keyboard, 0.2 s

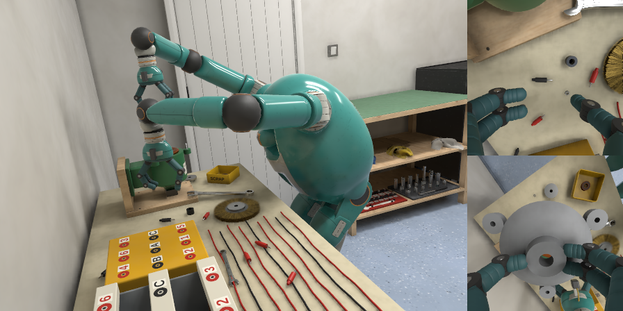R -290 163 1174, 0 100 2, 98 0 -21, 38, tips 0 -28 130, 12 28 131, -12 27 131. L -255 369 956, 0 100 0, 99 0 -13, 54, tips 0 42 142, 12 -30 131, -12 -29 131. Base. Camera 1282, -3 29 96, 99 12 0

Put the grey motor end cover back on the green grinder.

R> d5 f9 s32 x14 L> d25 f36 s23 q3 x19 thumb 0 -9 -8 index 0 7 -1 middle 0 8 -1
